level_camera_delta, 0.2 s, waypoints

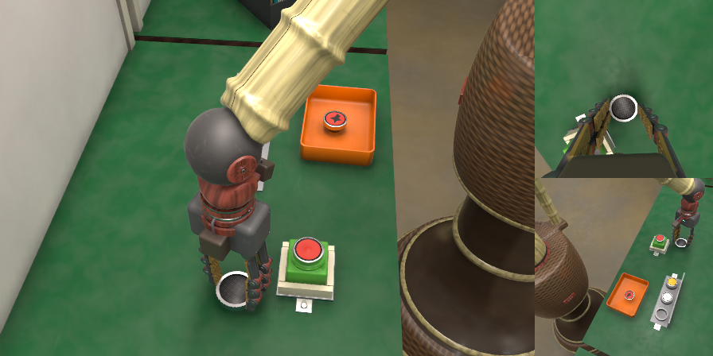R -55 700 410, -1 100 0, -89 -1 46, 56. Camera 738, -1 76 65, 100 1 0

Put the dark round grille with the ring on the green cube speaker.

R502506500500500499499
